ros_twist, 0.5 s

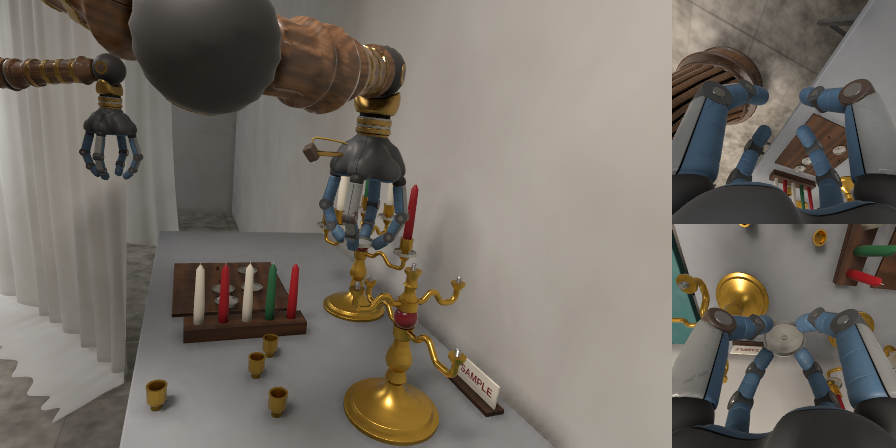R 637 -466 274, 0 1 -100, 90 43 1, 48, tips 0 -32 179, 33 1 179, 0 36 179, -35 0 178. L 471 359 259, 0 0 -100, 66 75 0, 59, tips 0 40 179, 39 0 179, 0 -39 179, -39 0 179. Camera 93 -936 468, 69 68 -24, 71 -69 11

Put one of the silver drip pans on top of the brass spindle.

right_twist: {linear: {x: -0.022, y: -0.221, z: 0.058}, angular: {x: 0.00, y: 0.00, z: 0.00}}
right_gripper: {position: 0.034}
right_thumb: {thumb_x: 0.000, thumb_y: 0.000, thumb_z: 0.000}
right_index: {index_x: 0.000, index_y: 0.000, index_z: 0.000}
right_middle: {middle_x: 0.000, middle_y: 0.000, middle_z: 0.000}
right_ring: {ring_x: 0.000, ring_y: 0.000, ring_z: 0.000}
left_twist: {linear: {x: 0.000, y: -0.001, z: 0.000}, angular: {x: 0.00, y: 0.00, z: 0.00}}
left_gripper: {position: 0.059}
left_thumb: {thumb_x: 0.000, thumb_y: 0.000, thumb_z: 0.000}
left_index: {index_x: 0.000, index_y: 0.000, index_z: 0.000}
left_middle: {middle_x: 0.000, middle_y: 0.000, middle_z: 0.000}
left_ring: {ring_x: 0.000, ring_y: 0.000, ring_z: 0.000}
